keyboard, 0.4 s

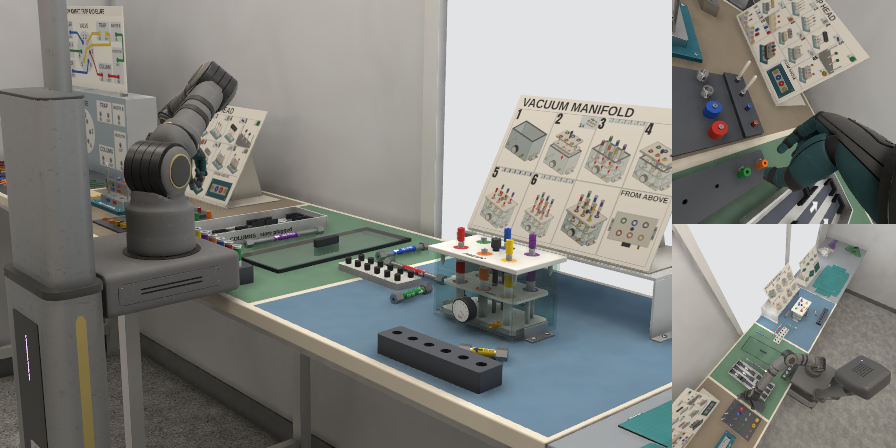R -360 439 2291, 1 100 0, 36 0 93, 13, tips 12 21 105, 13 57 106, 5 37 62. Base. Camera 553, 0 23 97, 100 0 0

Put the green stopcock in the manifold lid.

> a1 f43
